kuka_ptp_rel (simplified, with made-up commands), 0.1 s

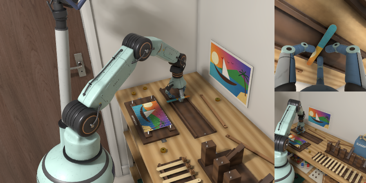R joints -30 45 74 -6 51 -57, 505 304 795, 0 0 -100, -1 100 0, 30, tips 0 -23 133, 20 12 132, -20 11 132. Torso joints 201. Base. Camera -3 -901 1691, 19 82 -54, 95 -28 -10

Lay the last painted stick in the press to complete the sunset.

PTP_REL {A1 0.04, A2 0.14, A3 -0.09, A4 0.00, A5 -0.05, A6 -0.03}
GRIP(30.7)
